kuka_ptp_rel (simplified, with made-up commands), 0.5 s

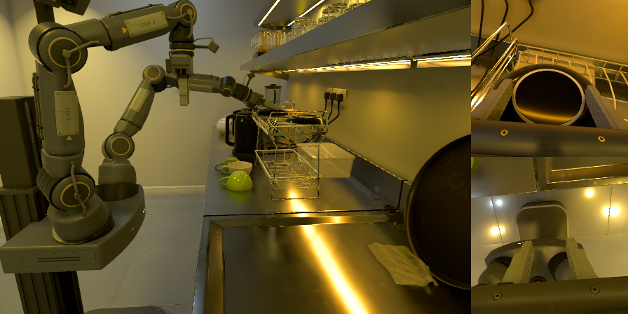R joints -43 14 -4 69 -15 109 35, 366 -89 381, -1 0 -100, 0 -100 0, 40. L joints 28 26 31 75 -72 23 -137, 704 384 315, 90 17 -41, 19 -98 0, 90. Torso joints 479. Camera 463 -937 446, 5 96 -27, 100 -6 -1

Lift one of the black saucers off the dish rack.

R: PTP_REL {A1 0.64, A2 -0.35, A3 -0.15, A4 -0.39, A5 0.93, A6 -1.79, A7 0.08}
L: PTP_REL {A1 2.92, A2 -9.17, A3 7.48, A4 6.89, A5 15.16, A6 4.69, A7 -0.90}
L: GRIP(80.2)
